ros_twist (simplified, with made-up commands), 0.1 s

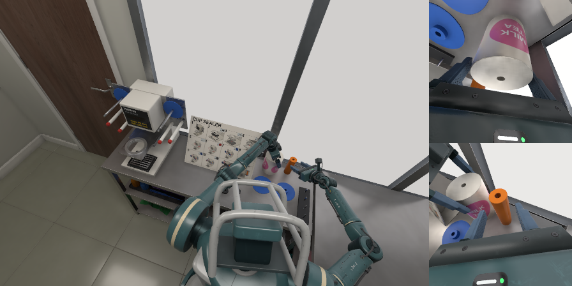R 673 -75 103, 54 68 -50, 78 -62 0, 60. L 672 52 90, 26 -29 -92, 75 66 0, 110. Base. Camera -147 17 1077, 57 30 -76, 50 -87 3

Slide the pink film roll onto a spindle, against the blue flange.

right_twist: {linear: {x: 0.060, y: 0.071, z: -0.057}, angular: {x: 0.00, y: 0.00, z: 0.00}}
right_gripper: {position: 0.060}
left_twist: {linear: {x: 0.000, y: 0.000, z: 0.000}, angular: {x: 0.00, y: 0.00, z: 0.00}}
left_gripper: {position: 0.110}
cmd_vel: {linear: {x: 0.000, y: 0.000}, angular: {z: 0.00}}
